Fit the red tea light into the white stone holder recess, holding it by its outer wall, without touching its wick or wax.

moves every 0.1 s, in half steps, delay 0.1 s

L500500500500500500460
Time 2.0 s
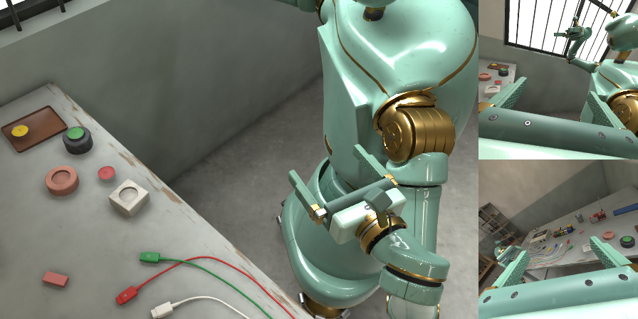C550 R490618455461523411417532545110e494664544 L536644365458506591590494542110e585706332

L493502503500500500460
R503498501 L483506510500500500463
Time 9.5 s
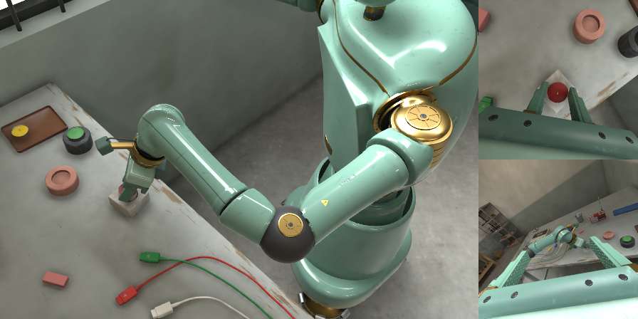C550 R490618455461523411417532545110e494664544 L444703391457590500501500600037e522664344

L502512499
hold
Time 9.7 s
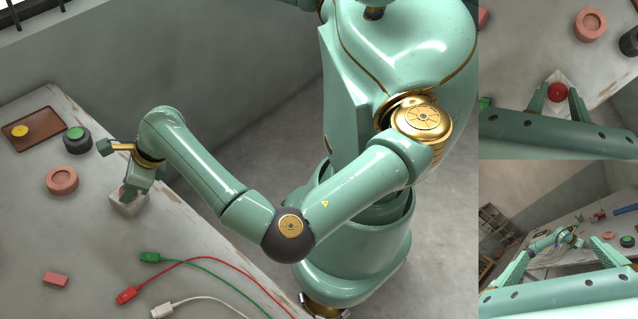C550 R490618455461523411417532545110e494664544 L444705391456590500501500600038e522665344

hold
hold
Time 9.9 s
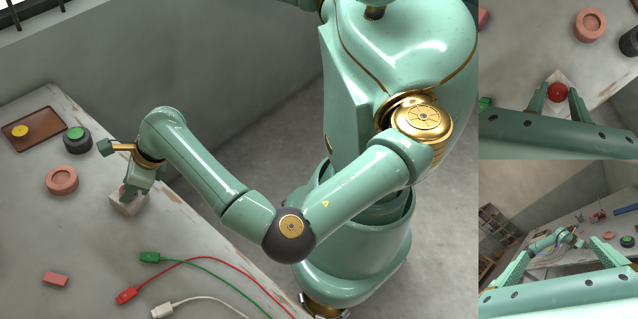C550 R490618455461523411417532545110e494664544 L444705391456590500501500600038e523665344

L502506499
L504502500
L504504500
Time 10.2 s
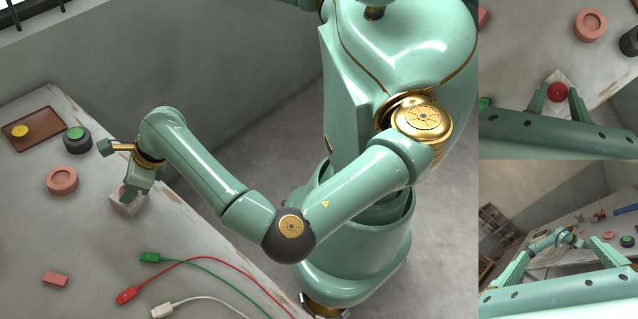C550 R490618455461523411417532545110e494664544 L444705391456590500501500600038e523665344

L502504499
L502504499
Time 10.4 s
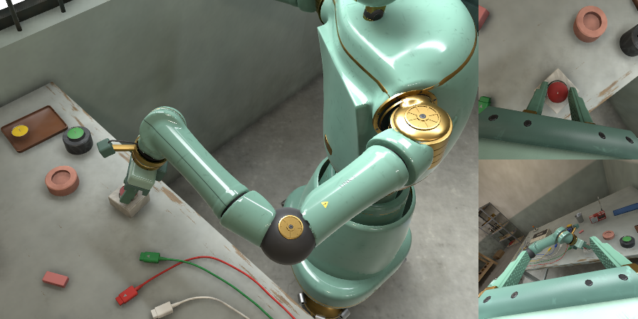C550 R490618455461523411417532545110e494664544 L444705391456590500501500600038e523665344

L500506500
hold
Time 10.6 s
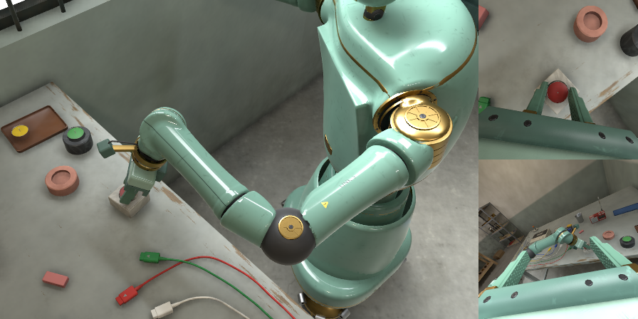C550 R490618455461523411417532545110e494664544 L444705391456590500501500600038e523666344

hold
hold
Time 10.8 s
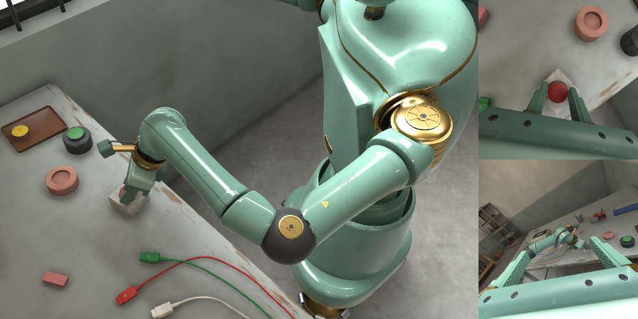C550 R490618455461523411417532545110e494664544 L444705391456590500501500600038e523666344

L502502499
L502500499500498500517
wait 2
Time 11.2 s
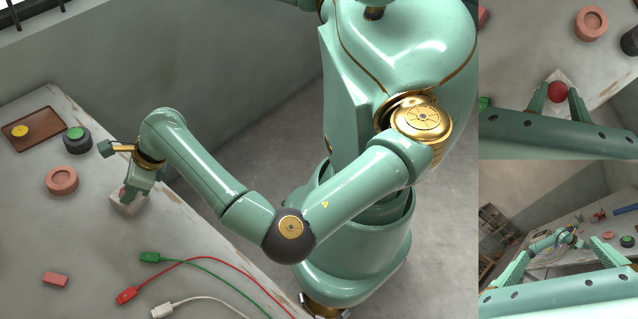C550 R490618455461523411417532545110e494664544 L444705391456590500500500600039e523666344

hold
L501496502
L503490501
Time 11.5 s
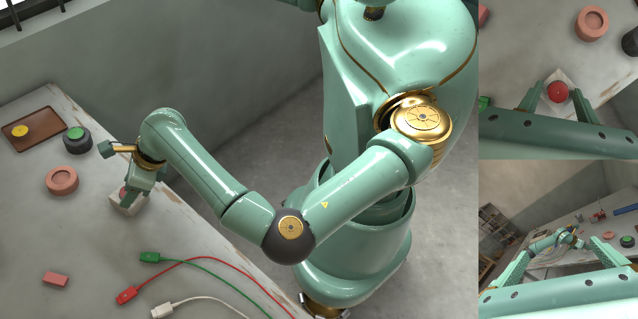C550 R490618455461523411417532545110e494664544 L444706391456590500500500600055e523666344

L504482500
L513464499
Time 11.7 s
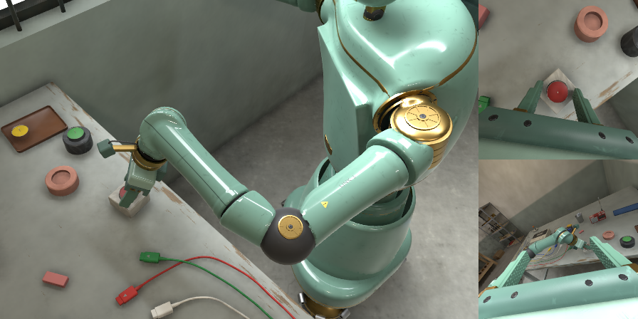C550 R490618455461523411417532545110e494664544 L444705391456590500500500600055e523665344

L522446501
L531436501
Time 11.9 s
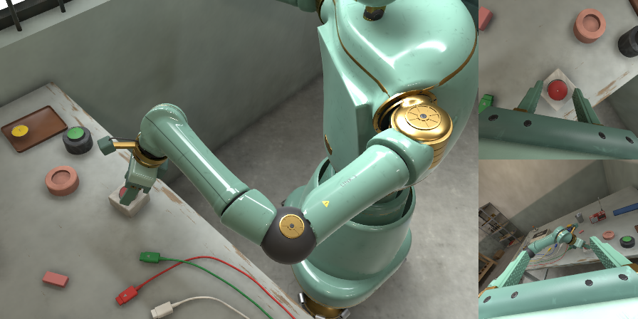C550 R490618455461523411417532545110e494664544 L445702391456590500500500600055e523664343

L538436500
L539438499
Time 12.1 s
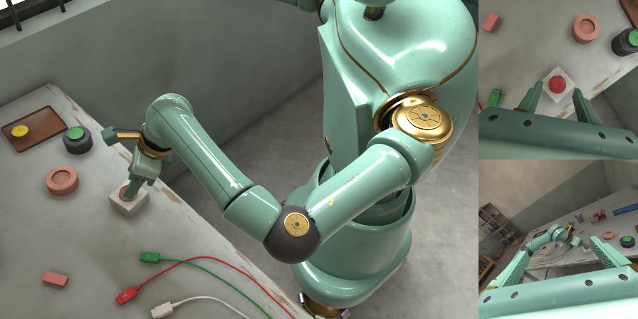C550 R490618455461523411417532545110e494664544 L448695391456590500500500600055e524660342

L539444499
L529462500
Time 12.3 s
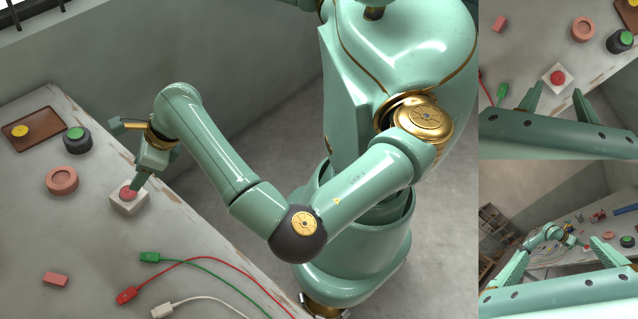C550 R490618455461523411417532545110e494664544 L452689391456590500500500600055e525656340

L518478501
hold
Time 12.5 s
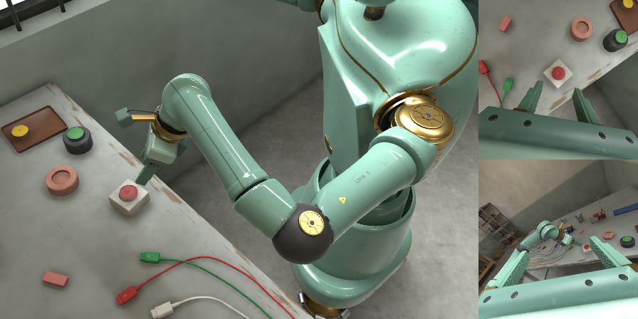C550 R490618455461523411417532545110e494664544 L456684391456590500500500600055e526653338

hold
L502498499
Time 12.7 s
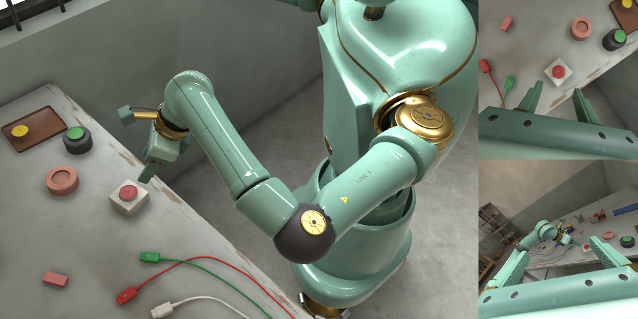C550 R490618455461523411417532545110e494664544 L457683391456590500500500600055e527653338

hold
hold
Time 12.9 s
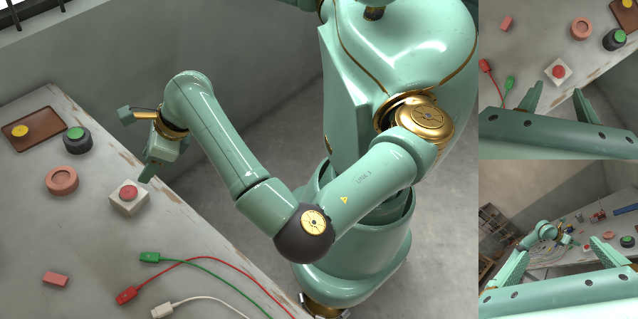C550 R490618455461523411417532545110e494664544 L457683391456590500500500600055e527653338

hold
hold
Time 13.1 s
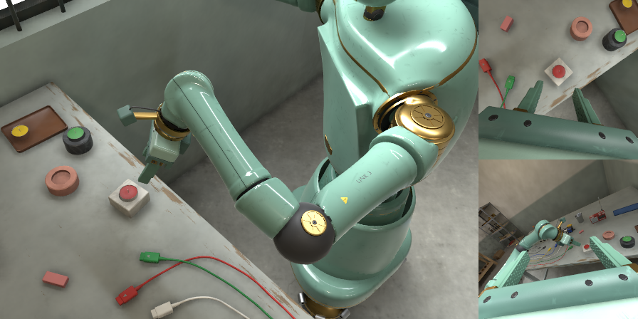C550 R490618455461523411417532545110e494664544 L457683391456590500500500600055e527653338

hold
hold
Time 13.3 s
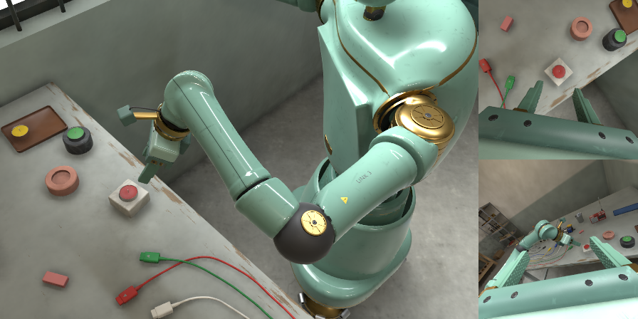C550 R490618455461523411417532545110e494664544 L457683391456590500500500600055e527653338

hold
hold
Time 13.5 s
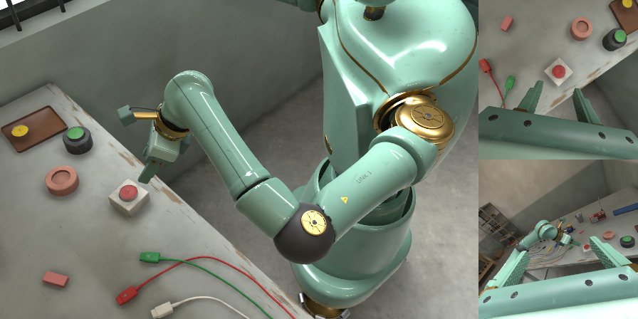C550 R490618455461523411417532545110e494664544 L457683391456590500500500600055e527653338

done
